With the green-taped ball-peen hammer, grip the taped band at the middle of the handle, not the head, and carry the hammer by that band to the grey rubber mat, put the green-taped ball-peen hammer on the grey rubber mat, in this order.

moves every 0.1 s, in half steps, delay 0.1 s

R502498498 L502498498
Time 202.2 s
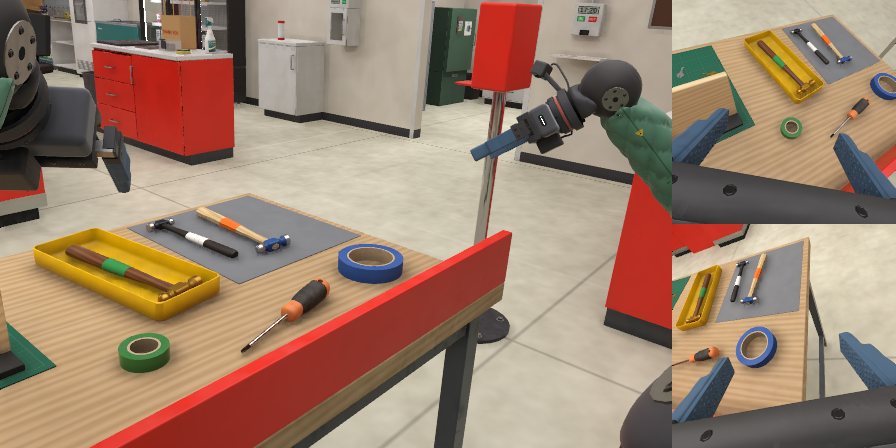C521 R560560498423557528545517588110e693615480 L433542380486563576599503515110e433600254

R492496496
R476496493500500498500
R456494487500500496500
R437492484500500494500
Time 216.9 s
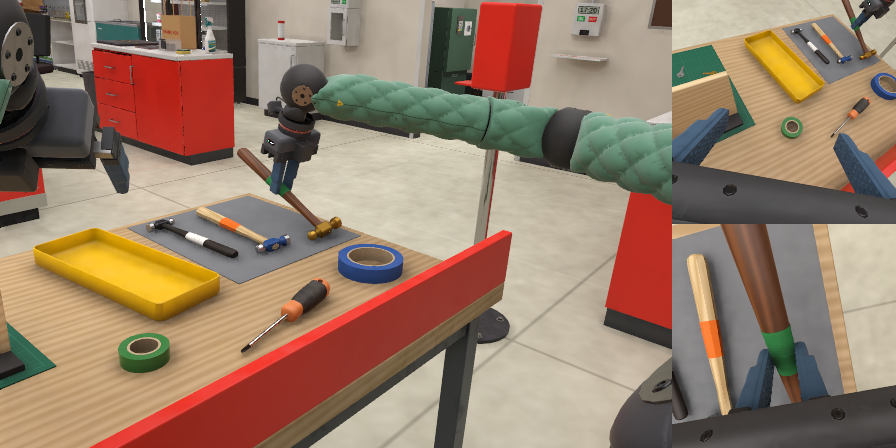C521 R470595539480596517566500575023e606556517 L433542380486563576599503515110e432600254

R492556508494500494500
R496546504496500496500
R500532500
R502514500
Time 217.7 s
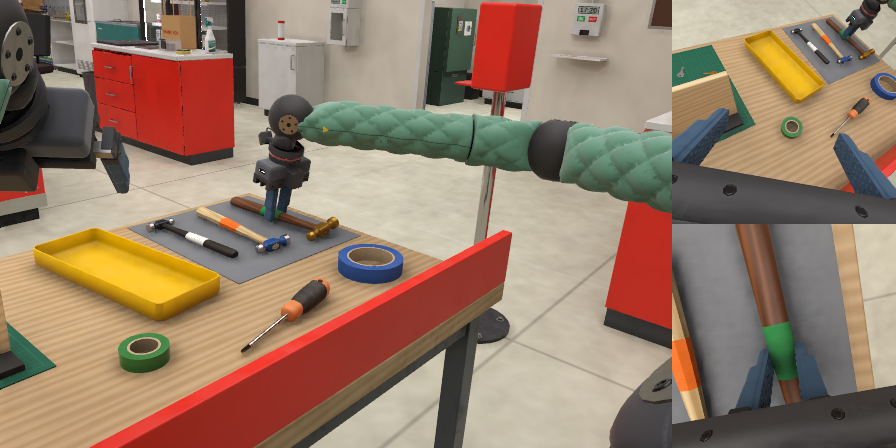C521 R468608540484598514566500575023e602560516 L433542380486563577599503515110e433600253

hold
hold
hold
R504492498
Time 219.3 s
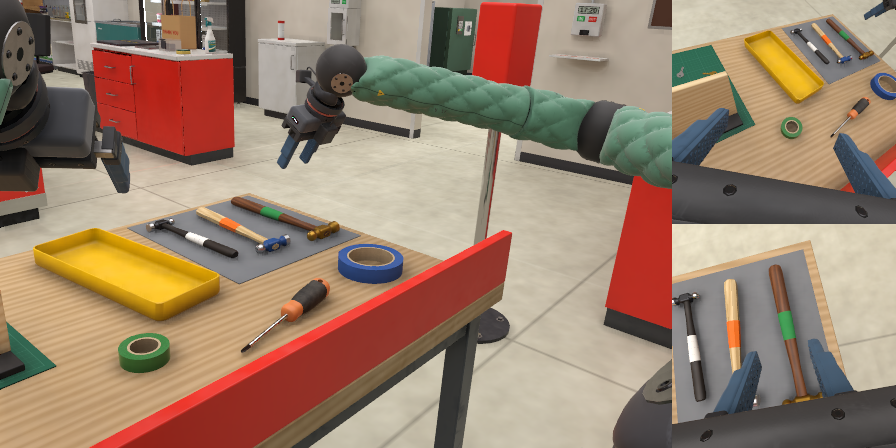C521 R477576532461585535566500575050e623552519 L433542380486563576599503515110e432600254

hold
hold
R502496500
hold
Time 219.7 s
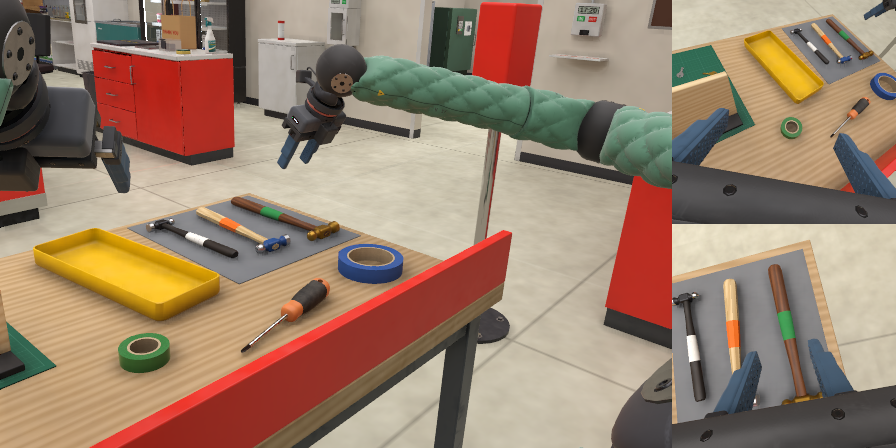C521 R477576532461585535566500575050e623552519 L433542380486563577599503515110e432600254

hold
hold
hold
hold
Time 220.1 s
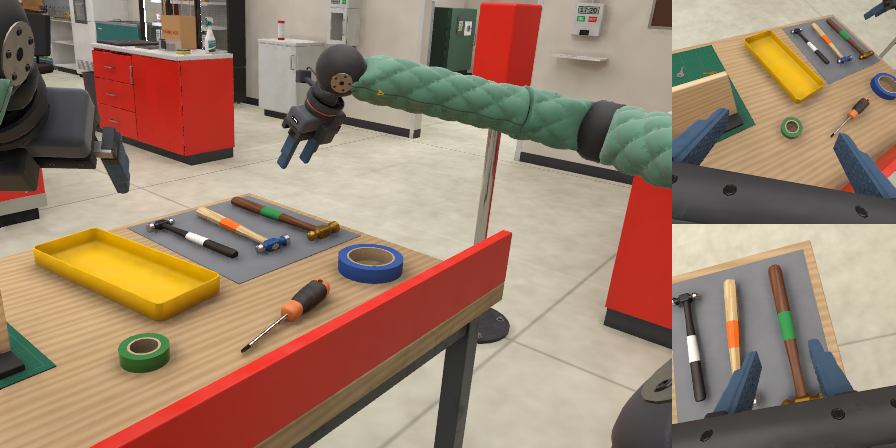C521 R477576532461585535566500575050e623552519 L433542380486563576599503515110e433600254

done
